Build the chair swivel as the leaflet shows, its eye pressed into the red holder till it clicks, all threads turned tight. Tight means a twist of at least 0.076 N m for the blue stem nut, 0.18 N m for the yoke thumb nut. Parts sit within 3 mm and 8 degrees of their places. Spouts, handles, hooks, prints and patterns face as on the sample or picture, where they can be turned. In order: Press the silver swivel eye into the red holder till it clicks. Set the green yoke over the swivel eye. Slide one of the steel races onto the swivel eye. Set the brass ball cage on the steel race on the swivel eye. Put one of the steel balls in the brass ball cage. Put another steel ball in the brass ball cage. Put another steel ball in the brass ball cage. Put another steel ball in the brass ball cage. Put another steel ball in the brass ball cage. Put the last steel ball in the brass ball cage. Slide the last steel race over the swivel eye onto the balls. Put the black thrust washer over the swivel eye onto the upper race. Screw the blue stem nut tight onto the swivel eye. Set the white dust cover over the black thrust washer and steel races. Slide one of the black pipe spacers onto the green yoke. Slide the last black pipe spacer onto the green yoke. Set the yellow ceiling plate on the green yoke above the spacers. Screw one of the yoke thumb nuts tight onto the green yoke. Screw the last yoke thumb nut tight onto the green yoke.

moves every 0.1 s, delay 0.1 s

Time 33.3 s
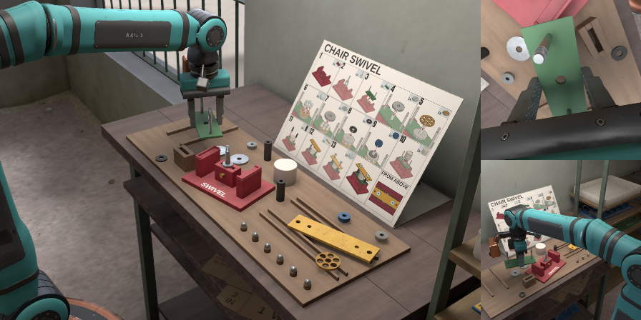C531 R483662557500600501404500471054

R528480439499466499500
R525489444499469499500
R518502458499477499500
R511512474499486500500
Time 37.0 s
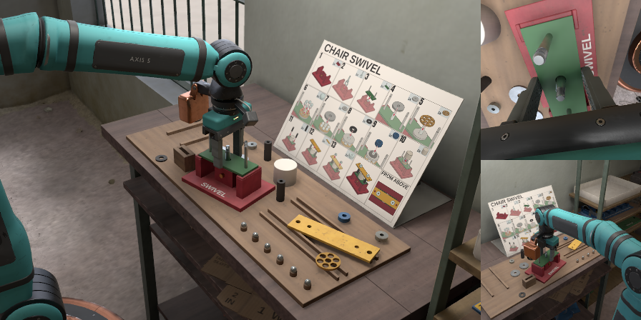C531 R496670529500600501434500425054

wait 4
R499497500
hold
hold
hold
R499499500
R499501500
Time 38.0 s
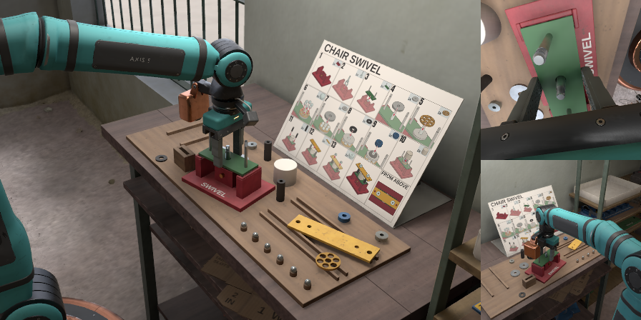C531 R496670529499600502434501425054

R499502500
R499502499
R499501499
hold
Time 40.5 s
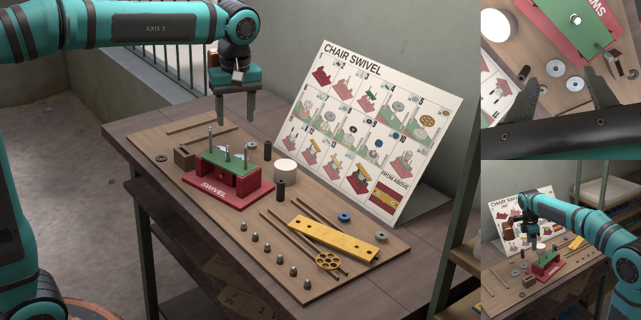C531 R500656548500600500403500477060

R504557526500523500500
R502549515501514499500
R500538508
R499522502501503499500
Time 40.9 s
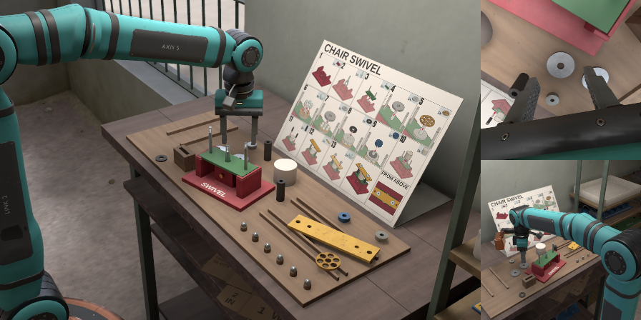C531 R502677557500600500400500505060

hold
R500502500500500500500
hold
hold
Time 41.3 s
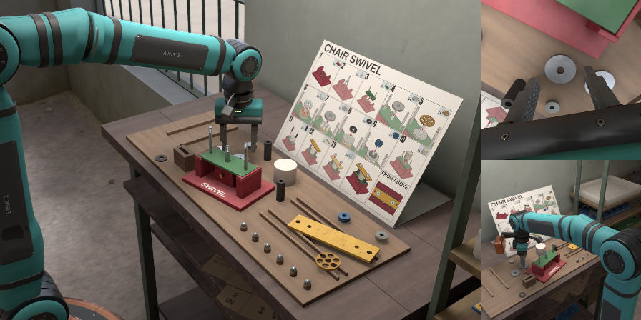C531 R502679557500600500400500505060

R499507499500500500497
R499515499
R499519500
R500516500
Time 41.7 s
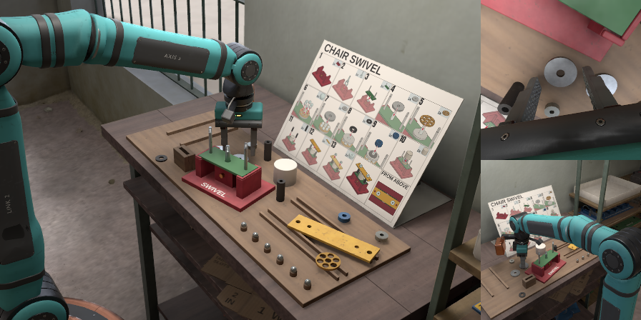C531 R502683557500600500400500505057

R499509500
R499504499
hold
R499499500500500500483
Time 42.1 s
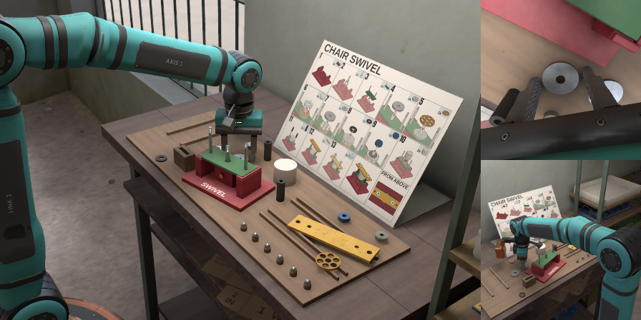C531 R502686557500600500400500505057

hold
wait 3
R500499499500500500490
hold
hold
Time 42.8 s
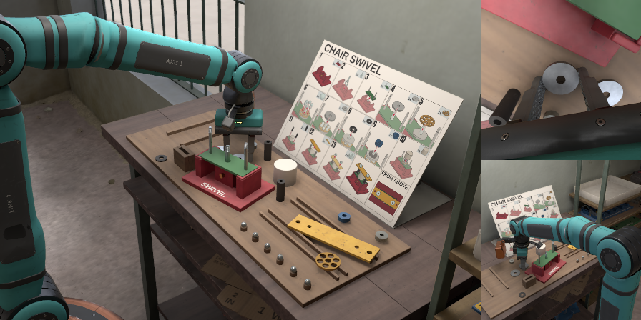C531 R502686557500600500400500505045

hold
R498487497500502500500
R497474493500506500500
R496459485501513500500
R494451477500520500500
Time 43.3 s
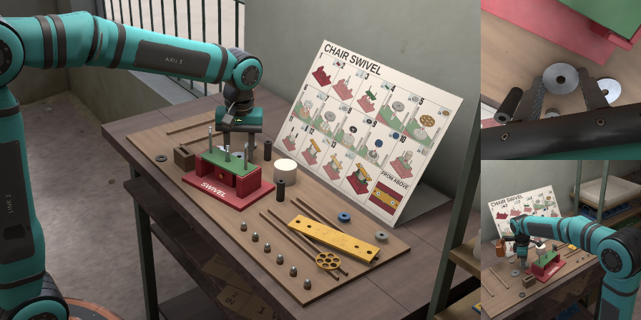C531 R502681556500600500400500510045

R493446468500527500500
R491445463500531500500
R491446459500535500500
R490452458500536500500
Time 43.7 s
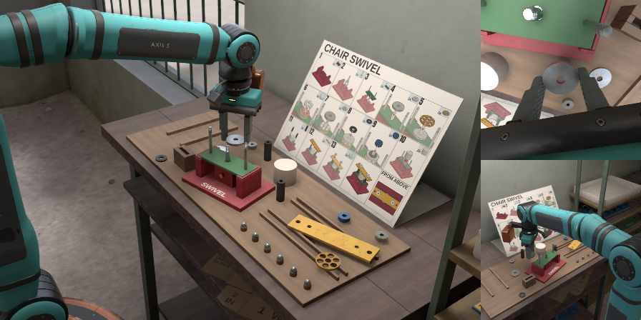C531 R500665546500600501407500537045

R491469460499535500500
R491490464499531500500
R494509476499521500500
R497517487
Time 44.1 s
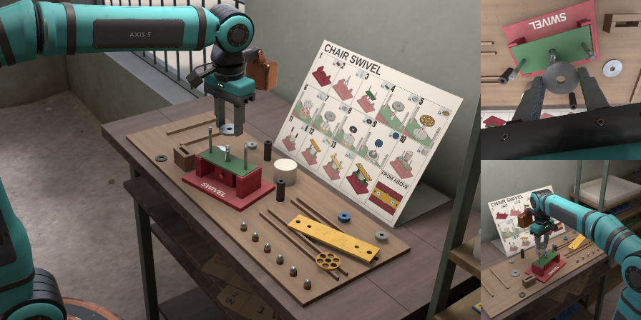C531 R496653532500600501431500572045

R498514496
R499507499500501500500
hold
hold
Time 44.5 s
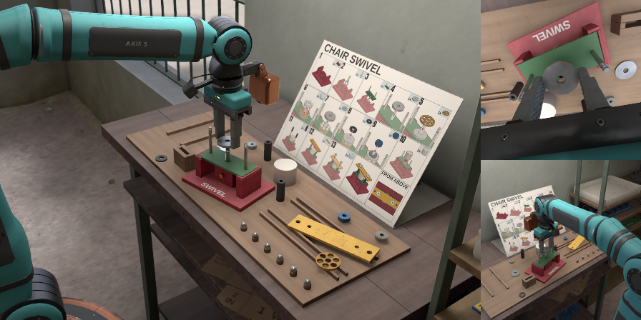C531 R496658529500600500438500578045

hold
R499501500
R499504500
R499511499
R499517499
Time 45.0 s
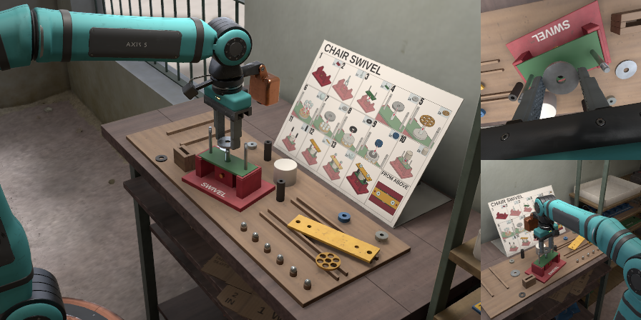C531 R496659529500600500438500579045

R499522499
R499522500
R499518500
R499512500
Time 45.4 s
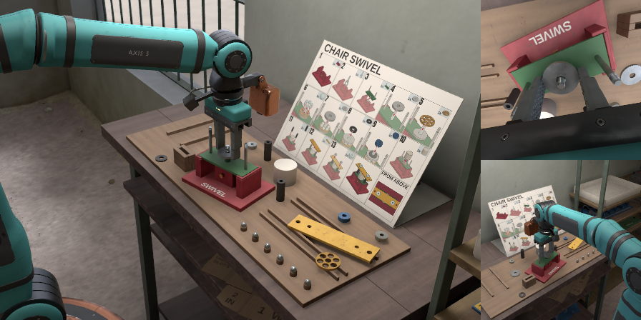C531 R496667529500600500438500579045

R499506499
hold
hold
R499499500
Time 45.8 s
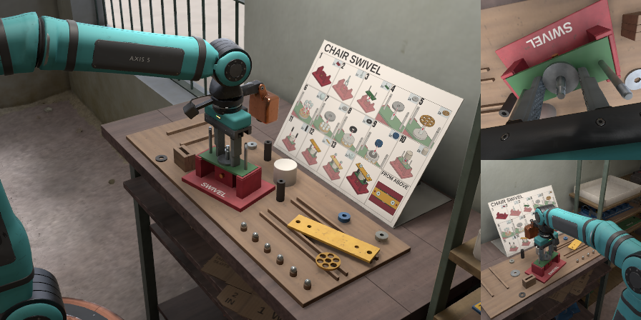C531 R496670529500600500438500579045

hold
R499499500500500500511
hold
hold
hold
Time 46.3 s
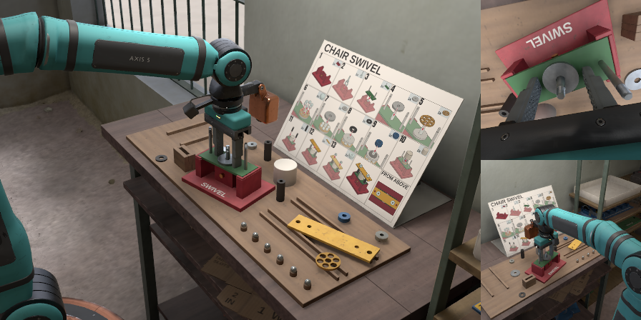C531 R496670529500600500438500579056

R499497500
R499485500
R499470499
R499451499
R501440497
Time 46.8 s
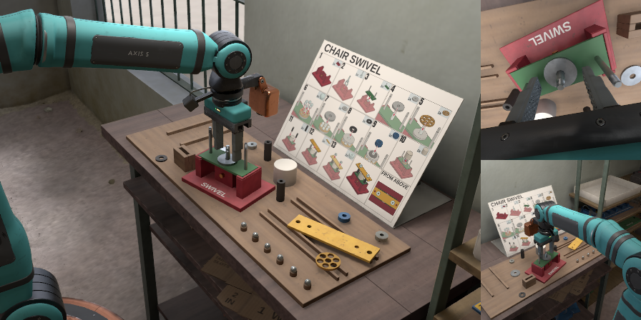C531 R496663529500600500438500579056

R510441486
R520453471500501500500
R532478456
R538500446
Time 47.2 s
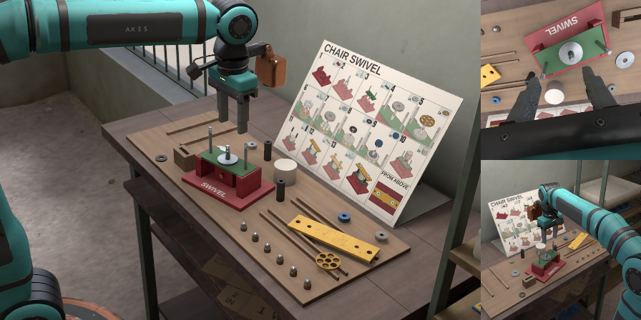C531 R500645523500600500439500579056

R541517442499501500500
R542525441499502500503
R541529442
R541531443499502499500
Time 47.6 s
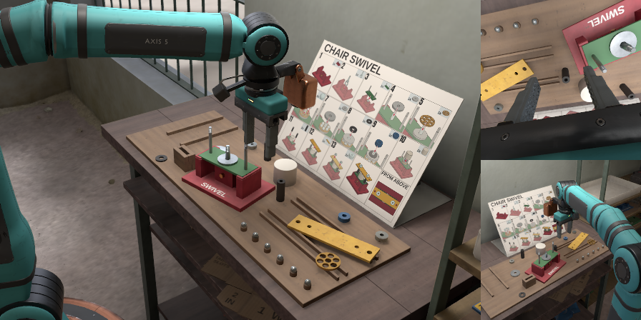C531 R514650503500600501440499580059

R540532443
R540532443499501499500
R540532443499501500500
R540532444499502500500
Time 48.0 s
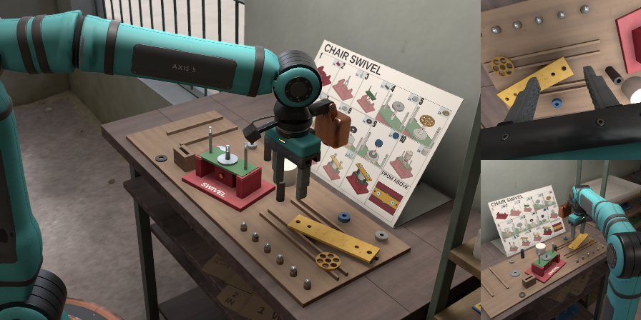C531 R530663481500600501442499581059

R538532447
R533530453
R525527464499501499500
R517521475
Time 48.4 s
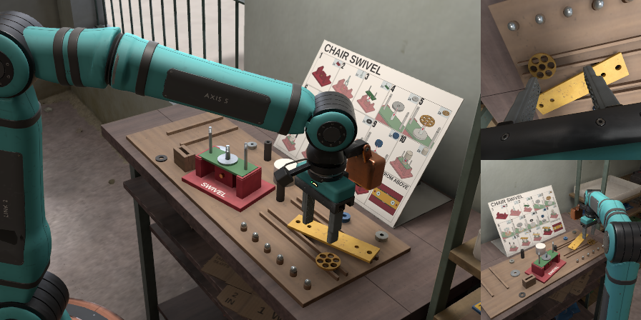C531 R542672465499600500443499582059

R509513486
hold
hold
hold
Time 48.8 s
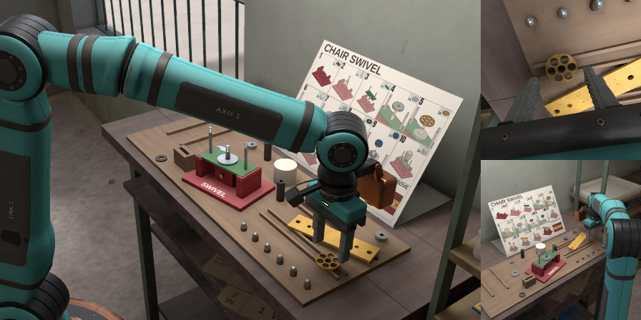C531 R545677460500600500443500582059

R498507500500500500497
R498514500
R497518500
R498515500
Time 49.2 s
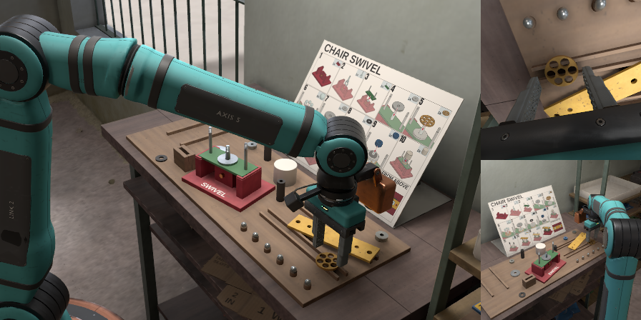C531 R545680460500600500443500582056

R498509500
hold
hold
R499499500500500500483
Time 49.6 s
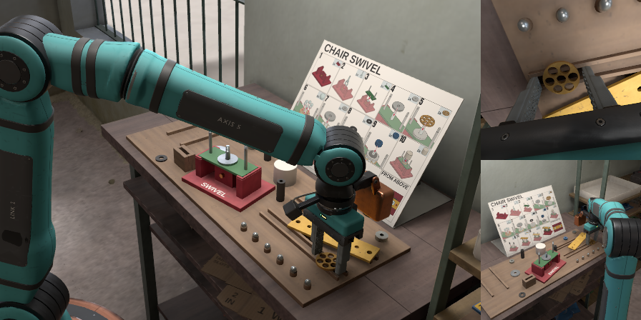C531 R545684460500600500443500582056

hold
hold
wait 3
R496485504500499500490
R491471510
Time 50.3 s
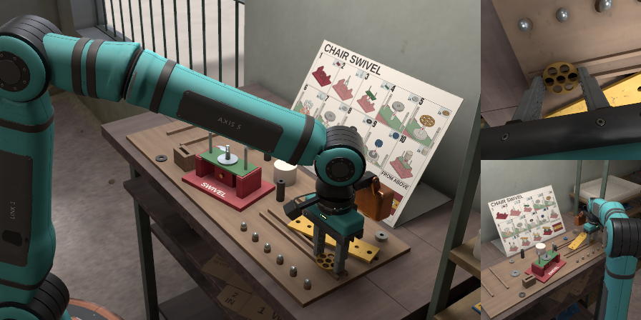C531 R545684460500600500443500582046

R481458524500498499500
R472455537500496499500
R463457549500495500500
R459461555501495500500
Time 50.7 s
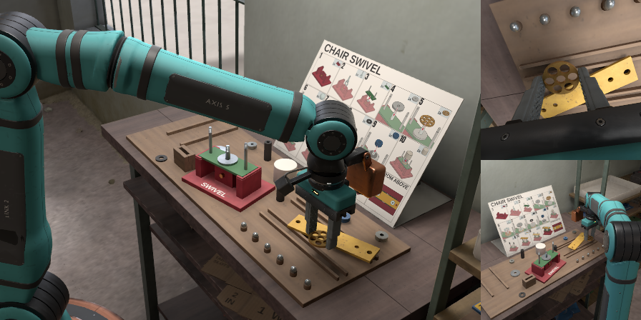C531 R540672467500600499441501581046

R457466558501495500500
R455469559501494500500
R454472560501494501500
R454473561501494501500
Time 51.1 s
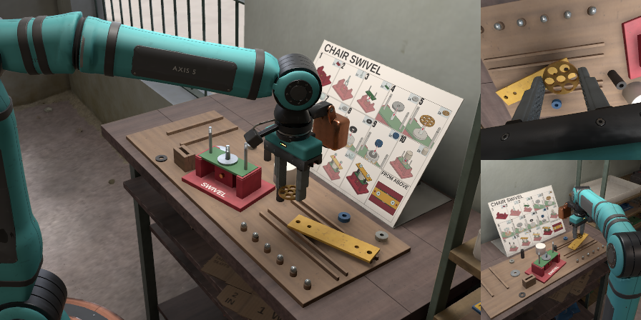C531 R525660487501600499436501577046

R455473561501494501500
R455473561501494500500
R454473561501494500500
R455478559501494500500
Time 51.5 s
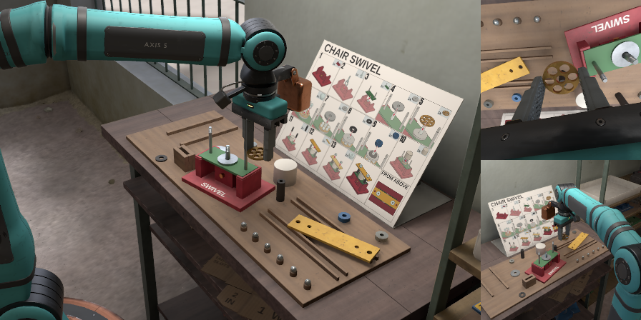C531 R508650512501600499430501571046

R463499549501495501500
R473522536
R485535520501498501500
R494534509
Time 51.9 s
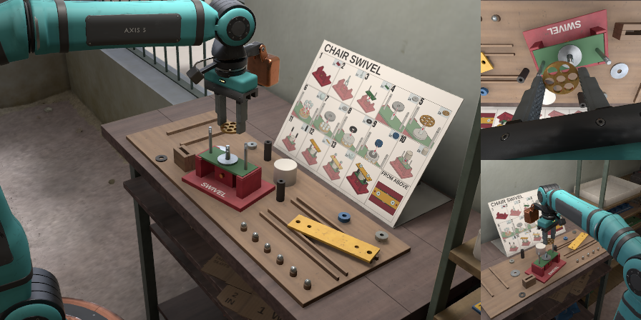C531 R497649527500600500426501567046

R498522502
hold
hold
R499499499
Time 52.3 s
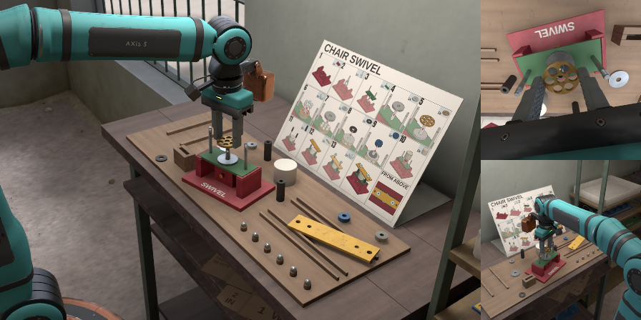C531 R496658529500600500425500567046

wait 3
R499501500
R500504500
R500514499
R499523499
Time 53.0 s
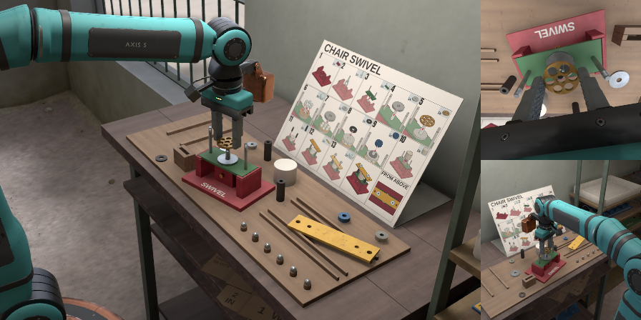C531 R496659529500600500425500567046

R499525499
R499519500
R499511500
hold
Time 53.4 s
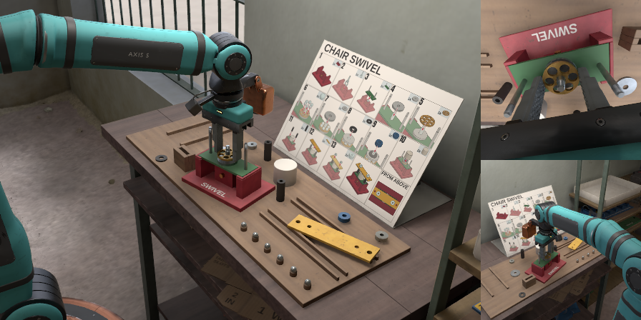C531 R496667529500600500425500567046

hold
hold
R499499499500500500510
hold
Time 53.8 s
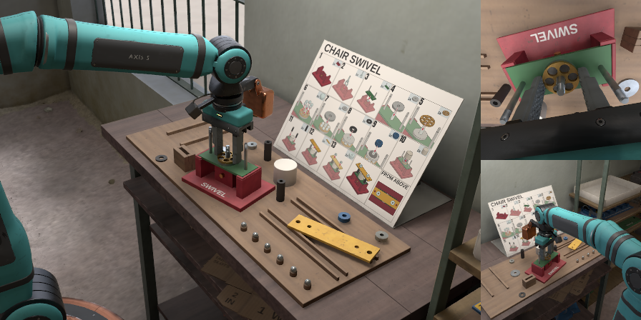C531 R496668529500600500425500567046

hold
hold
R499491500
R499478500
R499459499
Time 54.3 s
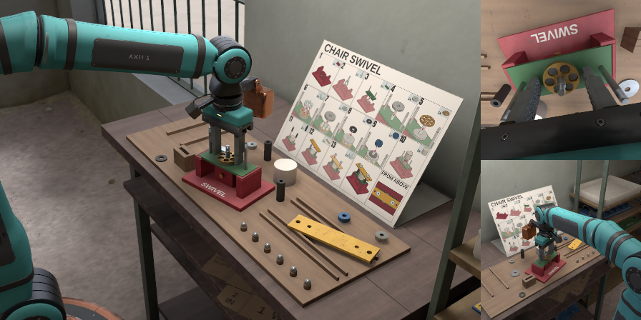C531 R496668529500600500425500567056

R500443497
R502445484500503500490
R507463462500506500500
R511489442500510500489
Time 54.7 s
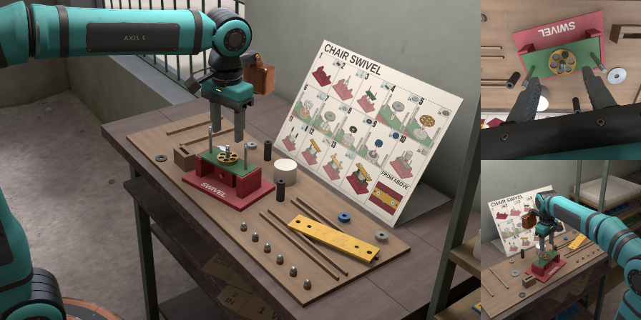C531 R496651528500600500426500567047

R513512432500511500500
R513529432499511500493
R512540435499510500500
R510546443499509500495
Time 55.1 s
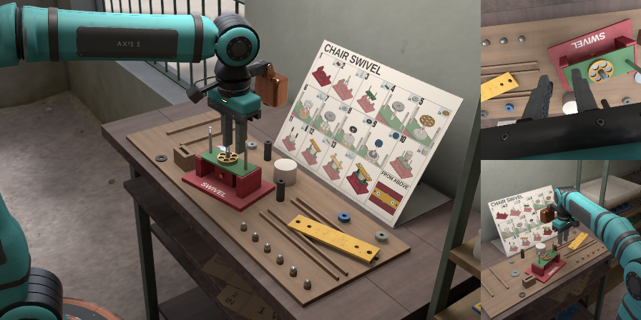C531 R500652506500600501435499576029

R508551453499507500500
R505549467499505499500
R503543481499503499500
R501530491
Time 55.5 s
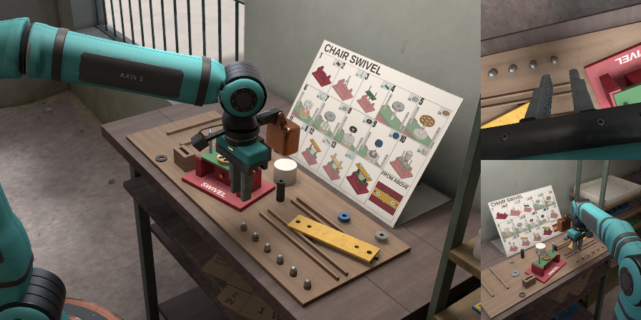C531 R503669489500600501442499582024

hold
hold
R498500500
hold
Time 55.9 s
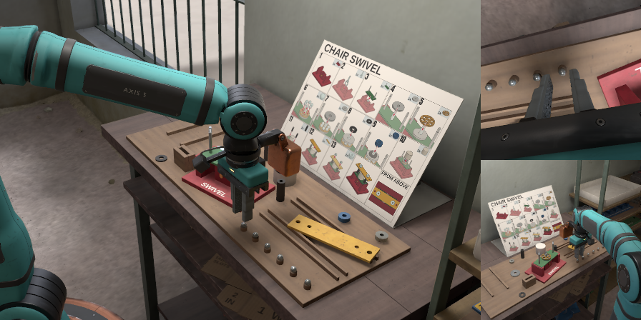C531 R504677487500600500443500582024

hold
hold
R499507500500500500497
R499514500
R499518500
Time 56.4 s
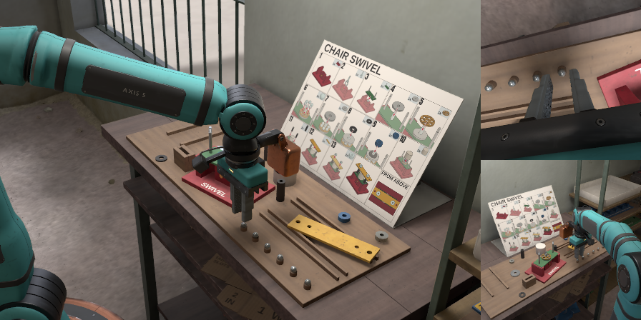C531 R504677487500600500443500582024

R499516500
R498510500
hold
hold
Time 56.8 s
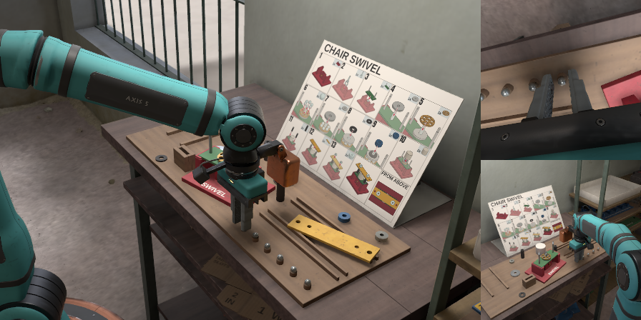C531 R503684487500600500443500582021

R499499500500500500487
hold
hold
hold
